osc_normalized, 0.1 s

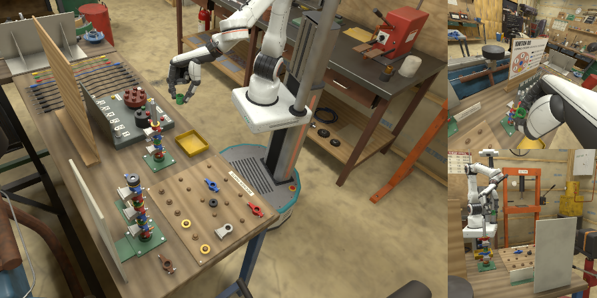R 541 233 348, 27 27 -93, 70 -72 0, 11, tips 21 45 176, 22 90 178, 10 64 90, -14 60 80, -31 59 72. Base. Camera 755 1105 983, -30 -64 -71, -93 35 8

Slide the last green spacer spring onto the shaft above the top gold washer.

[0.128, -0.068, 0.019, 0.005, 0.002, 0.026, 1.00, 0.000, 0.000, 0.000, 0.000, 0.000, 0.000, 0.000, 0.000, 0.000, 0.000, 0.000, 0.000, 0.000, 0.000, 0.000, 0.000, 0.000, 0.000]
